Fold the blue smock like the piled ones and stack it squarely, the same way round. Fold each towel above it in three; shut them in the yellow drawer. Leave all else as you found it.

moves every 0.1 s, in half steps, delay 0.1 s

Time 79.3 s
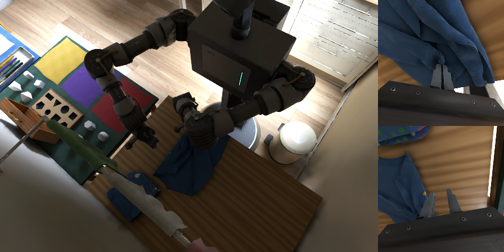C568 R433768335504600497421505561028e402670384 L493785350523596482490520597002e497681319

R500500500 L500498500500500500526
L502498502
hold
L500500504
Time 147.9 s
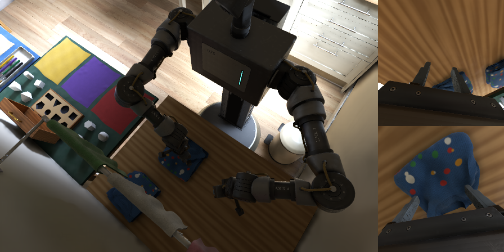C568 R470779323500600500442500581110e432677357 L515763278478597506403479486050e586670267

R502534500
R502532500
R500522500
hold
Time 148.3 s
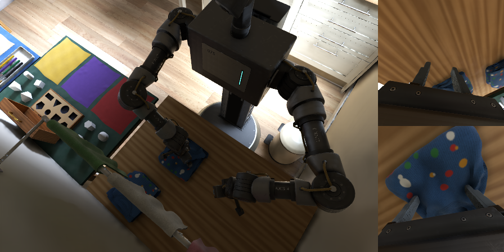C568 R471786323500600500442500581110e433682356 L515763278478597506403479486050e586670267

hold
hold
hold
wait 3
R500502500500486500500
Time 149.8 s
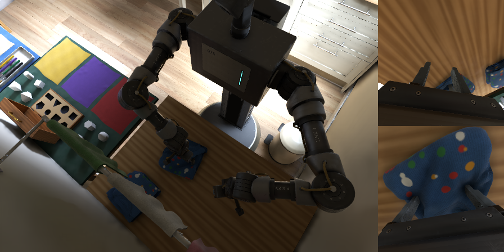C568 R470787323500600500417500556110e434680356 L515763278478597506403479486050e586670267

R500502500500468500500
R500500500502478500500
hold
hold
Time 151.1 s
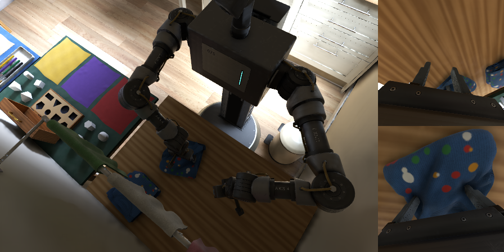C568 R470787323500600500406500533110e435678355 L515763278478597506403479486050e586670267

R500502500500468500500e496508501
R500502500500466500500
R500502502500464500500
R500500500500462500500
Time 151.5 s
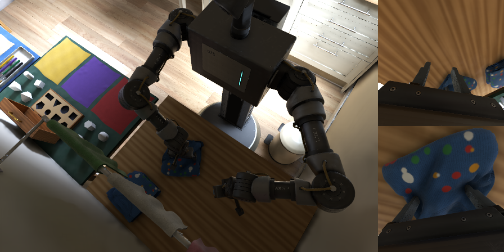C568 R470788323500600500401500511110e435679355 L515763278478597506403479486050e586670267

R502502500500464500500e500504500 Le498500500
R500502500500464500500e494510501
R500502502500464500500
R498502502500464500500
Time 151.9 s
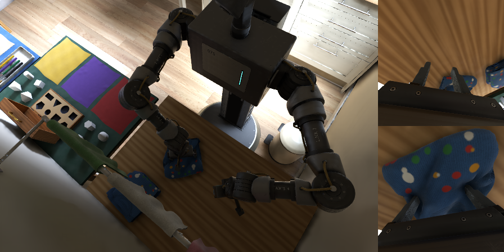C568 R471788323500600500401500486110e435679355 L515763278478597506403479486050e586670267

R500500500500464500500
R500502500500464500500
R500502500500464500500e498504500
R500502502500464500500e492512503
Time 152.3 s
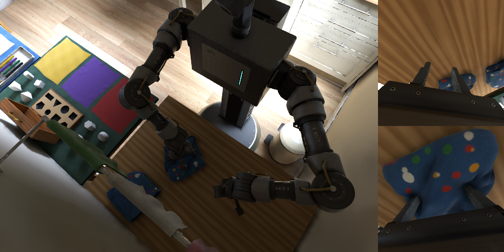C568 R470788323500600500408500462110e436678355 L515763278478597506403479486050e586670267

R500502502500466500500
R500502500500478500500
hold
hold
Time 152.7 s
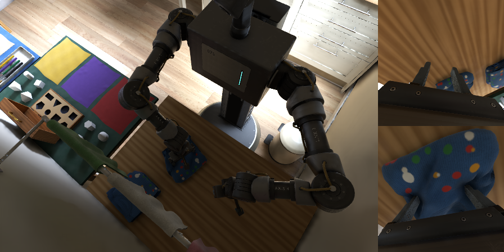C568 R470788323500600500418500443110e435679355 L515763278478597506403479486050e586670267

L500500500
hold
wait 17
R500502500500484500500
R500502500500470500500
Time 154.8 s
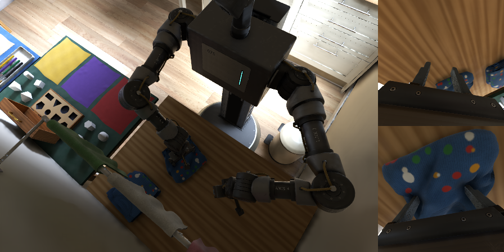C568 R470788323500600500418500442110e435679355 L515763278478597506403479486050e586670267

R500500500500464500500e498502500
R500500502500464502500e492512501
R498502502500464502500
R498502502500464500500
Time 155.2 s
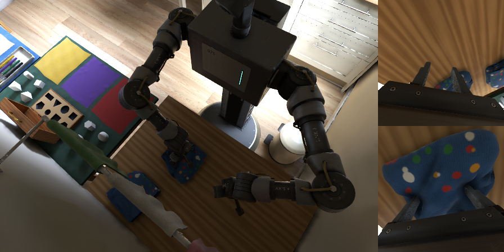C568 R471788323500600500433500426110e435679355 L515763278478597506403479486050e586670267

R500500500500464500500
R500502500500464500500
R500502500500464500500e500498498
R500500500500462500500e492508501
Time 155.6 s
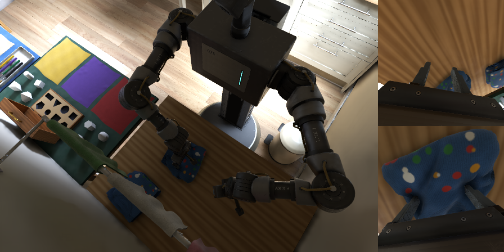C568 R470788323500600500454500411110e436678355 L515763278478597506403479486050e586670267

R500500500500462500500
R500502500500464500500
R498502500500464500500
R500502500500464500500e496504500
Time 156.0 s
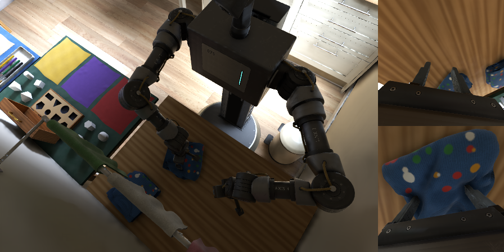C568 R470788323500600500478500402110e436679355 L515763278478597506403479486050e586670267

R500500500500464500500
R500502500500464500500e496506500
R500502500500464500500
R500502500500464500500
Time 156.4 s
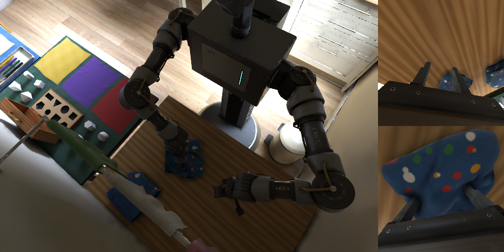C568 R470788323500600500503500400110e436679355 L515763278478597506403479486050e586670267

R500500502500464500500
R500500502498464500500
R500502500498464500500
R498502500500464500500
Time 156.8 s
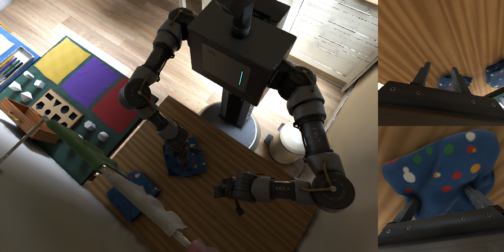C568 R471788323500600500528500404110e436678355 L515763278478597506403479486050e586670267

R500500500500464500500
R500500500500464500500
R500502500500464500500
R500502500500464500500
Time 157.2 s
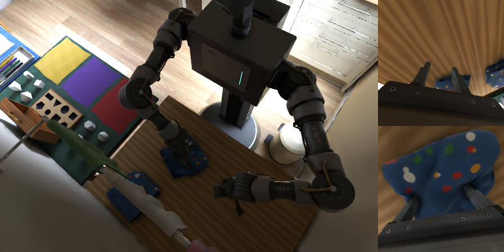C568 R470788323500600500551500414110e438676354 L515763278478597506403479486050e586670267

R498500500500464500500
R500500500500466500500
R500500500500484500500
R500500500500504500500
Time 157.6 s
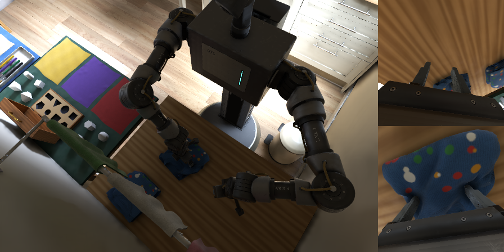C568 R470788323500600500571500429110e439674353 L515763278478597506403479486050e586670267

R500500500500516500500
R500500500500516500500
R500500500500510500500
hold
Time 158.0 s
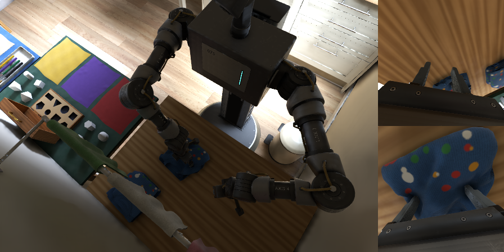C568 R470788323500600500566500425110e439674354 L515763278478597506403479486050e586670267

hold
hold
R500472500498502500500
R500444500498504500500
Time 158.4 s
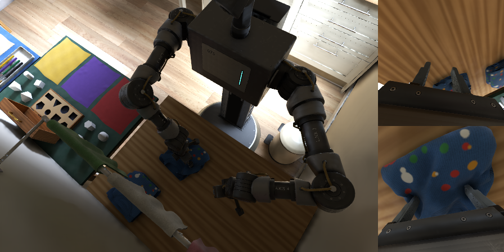C568 R470787323500600500565501424110e439674354 L515763278478597506403479486050e586670267

R500426500500506500500
R500432504500508500500
R489454509498518498500
R478476515497530496500
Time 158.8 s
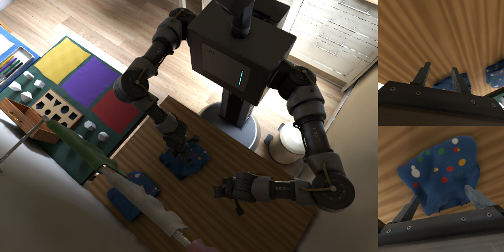C568 R470774323500600499561499421110e437665356 L515763278478597506403479486050e586670267

R469490518495536493500
R469492520495538493500
R471492521495538495500
R473492521495538495500
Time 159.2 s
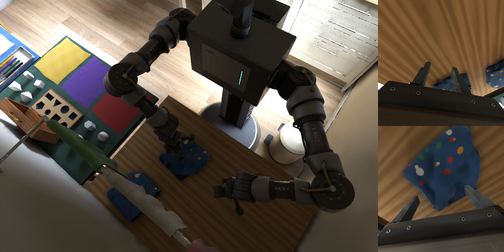C568 R464771327503600496539495408110e428663361 L515763278478597506403479486050e586670267

R473492521495538495500
R471492521495538493500e460496533
R469492520495538493500
R469492520495538495500
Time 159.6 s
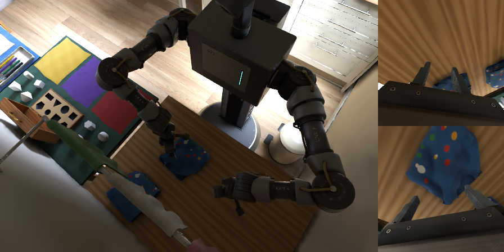C568 R459770331505599490513490401110e419663368 L515763278478597506403479486050e586670267

R471492519495538495500
R473492521495538495500
R475494519495536493500
R476498517495536491500
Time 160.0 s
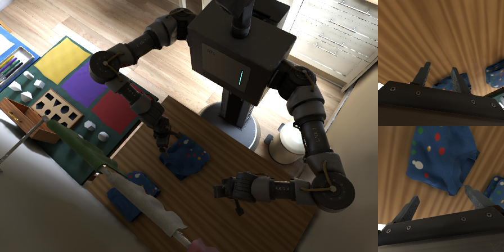C568 R453768335506599485486486402110e411662375 L515763278478597506403479486050e586670267

R478500515497536490500
R480500516497536490500
R480500516497534492500
R480500516497534492500
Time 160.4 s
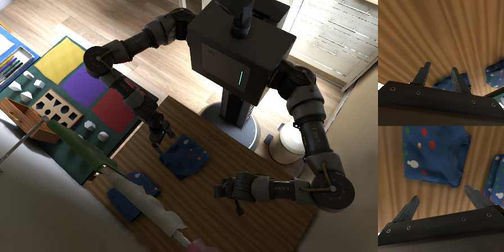C568 R449768338508598481461485409110e404664382 L515763278478597506403479486050e586670267

R480498516497536490500
R478498515497536490500e475502537
R476500515497536492500
R478500515497536492500
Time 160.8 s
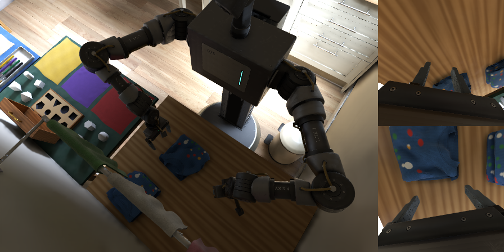C568 R444768341509597477439487422110e399666390 L515763278478597506403479486050e586670267

R480500516497536490500
R478498515497536490500
R478500517497536492500
R478500515497536492500
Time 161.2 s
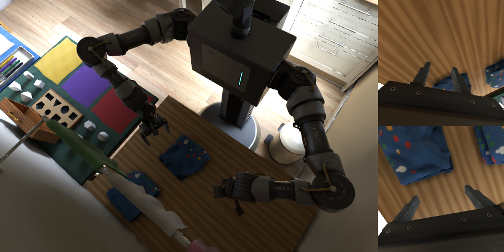C568 R440768344509596472420491440110e394668397 L515763278478597506403479486050e586670267

R478500515497536492500
R478498513497534492500
R487500510499522494500
hold
